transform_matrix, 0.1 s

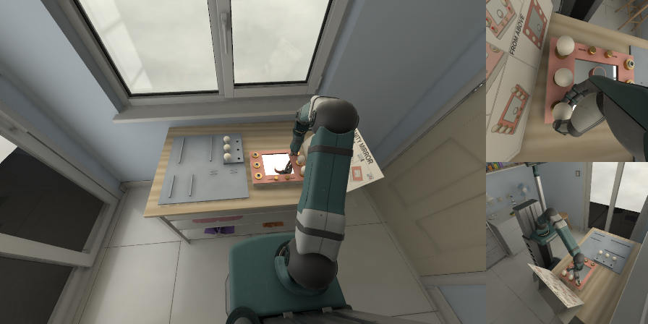R 618 -196 847, 47 -38 -80, -62 50 -61, 34, tips 16 23 124, 24 72 125, 6 72 125. Base. Head -5 52. Camera 15 166 1528, 61 -6 -79, -9 -100 0
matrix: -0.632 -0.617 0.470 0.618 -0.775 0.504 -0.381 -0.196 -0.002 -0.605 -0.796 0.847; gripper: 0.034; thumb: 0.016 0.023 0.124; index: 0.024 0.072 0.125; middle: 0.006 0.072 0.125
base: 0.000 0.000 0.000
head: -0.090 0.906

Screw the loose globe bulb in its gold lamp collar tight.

matrix: -0.709 -0.561 0.427 0.618 -0.705 0.565 -0.428 -0.195 -0.002 -0.605 -0.796 0.847; gripper: 0.019; thumb: 0.016 0.031 0.122; index: 0.023 0.069 0.124; middle: 0.006 0.068 0.124
